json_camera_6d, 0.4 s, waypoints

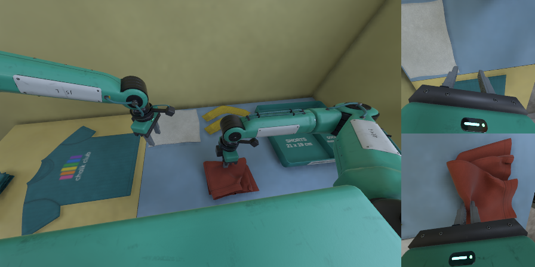R 107 132 588, 2 72 70, 13 69 -71, 10. L -185 14 538, 0 61 79, -21 78 -60, 49. Base. Head -8 52. Camera 587, 0 -61 -79
{"right": {"position": [0.107, 0.132, 0.588], "rotation": [0.991, -0.104, 0.080, 0.130, 0.691, -0.711], "gripper": 0.010}, "left": {"position": [-0.185, 0.014, 0.538], "rotation": [0.979, 0.161, -0.128, -0.205, 0.776, -0.597], "gripper": 0.049}, "base": [0.000, 0.000, 0.000], "head": [-0.138, 0.907]}

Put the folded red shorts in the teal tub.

{"right": {"position": [0.128, 0.063, 0.510], "rotation": [0.991, -0.103, 0.081, 0.130, 0.687, -0.715], "gripper": 0.006}, "left": {"position": [-0.185, 0.014, 0.538], "rotation": [0.979, 0.161, -0.128, -0.205, 0.776, -0.597], "gripper": 0.049}, "base": [0.000, 0.000, 0.000], "head": [-0.139, 0.907]}
